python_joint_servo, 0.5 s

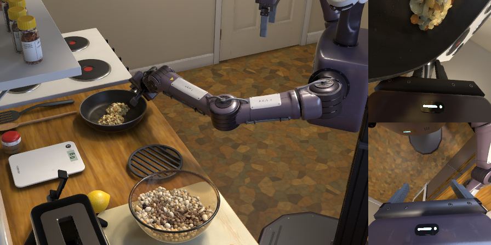R joints 156 6 -117 81 84 114 -37, 305 42 380, 0 0 -100, 0 100 0, 110. L joints 78 23 -74 53 -38 0 9, 791 55 42, 63 -53 -57, 69 4 72, 28. Torso joints 657. Camera 12 1594 1069, 29 -77 -57, -94 -35 0
right.servo_j([2.720, 0.106, -2.041, 1.411, 1.460, 1.997, -0.638])
right.gripper.move(0.110)
left.servo_j([1.362, 0.396, -1.300, 0.923, -0.666, 0.003, 0.165])
left.gripper.move(0.028)
torso.move(0.657)

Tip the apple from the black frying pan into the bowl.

right.servo_j([2.720, 0.107, -2.042, 1.411, 1.459, 1.997, -0.639])
left.servo_j([1.380, 0.480, -1.319, 0.954, -0.782, 0.270, -0.003])
left.gripper.move(0.022)
